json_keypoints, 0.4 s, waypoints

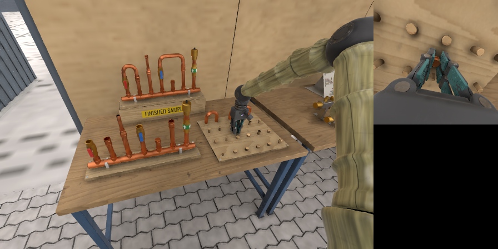R 826 -486 27, 0 0 -100, -3 100 0, 15. Base. Head -14 37. Camera 135 -22 650, 78 -19 -60, -24 -97 0
{"arm": {"points": [826.0, -486.3, 146.9, 826.8, -503.4, 26.9, 825.7, -468.5, 26.9]}, "base": [0.0, 0.0, 0.000], "head": [-0.243, 0.644]}

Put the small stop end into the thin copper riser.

{"arm": {"points": [816.1, -404.2, 263.8, 816.6, -413.9, 143.8, 816.0, -394.0, 143.9]}, "head": [-0.242, 0.645]}
